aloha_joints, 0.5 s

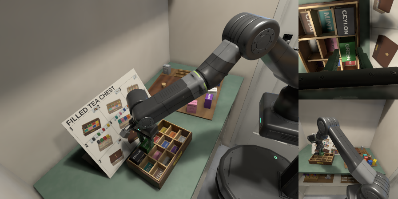R joints -43 64 48 0 68 -37, 605 417 85, 1 0 -100, 99 -17 1, 41. Torso joints 473. Base. Camera 348 755 667, 41 -65 -64, -89 -45 -11
[-0.749, 1.109, 0.838, -0.004, 1.187, -0.649, 0.37, 0.473, 0.000, 0.000, 0.000]

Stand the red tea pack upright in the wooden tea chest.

[-0.656, 0.906, 1.114, -0.004, 1.118, -0.746, 0.37, 0.473, 0.000, 0.000, 0.000]
